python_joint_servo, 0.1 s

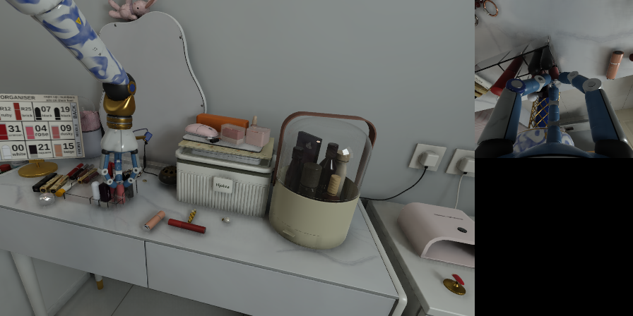R joints 3 43 25 96 -23 53 136, 508 118 74, -11 -6 -99, -22 -97 8, 16, tips 0 -14 147, 15 9 147, -14 8 147. Torso joints 502. Base. Camera 330 -518 419, 64 66 -39, 74 -67 9
arm.servo_j([0.049, 0.757, 0.442, 1.680, -0.401, 0.928, 2.366])
arm.gripper.move(0.016)
arm.move_thumb(0.000, -0.014, 0.147)
arm.move_index(0.015, 0.009, 0.147)
arm.move_middle(-0.014, 0.008, 0.147)
torso.move(0.502)
base.move(0.000, 0.000, 0.000)

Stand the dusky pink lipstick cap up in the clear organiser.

arm.gripper.move(0.018)
arm.move_thumb(0.000, -0.015, 0.147)
arm.move_index(0.016, 0.009, 0.147)
arm.move_middle(-0.015, 0.008, 0.147)
